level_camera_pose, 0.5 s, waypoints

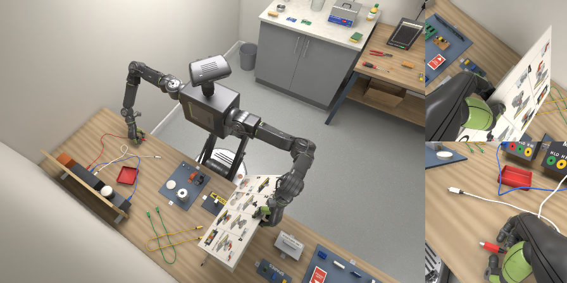R -558 1368 874, 44 89 -9, -22 1 -98, 13, tips 18 27 106, 17 66 107, 7 44 74, -10 40 66, -21 39 59. L 119 960 243, -67 72 19, -30 -50 81, 0, tips 22 -46 121, 23 -59 124, 6 -52 122, -10 -43 56, -22 -42 51. Base. Camera 1364, -5 85 53, 100 5 0
R361842469544589491478501402013t500500500i500500500m500500500r500500500l500500500 L530740311433572519470450581000t500500500i500500500m500500500r500500500l500500500 B500500500

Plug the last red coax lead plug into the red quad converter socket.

R361843469544590491478501402007t499504501i500496501l501500499 L530740311433571519470450581000t497460467i496526486m498518488r500499500l501501501
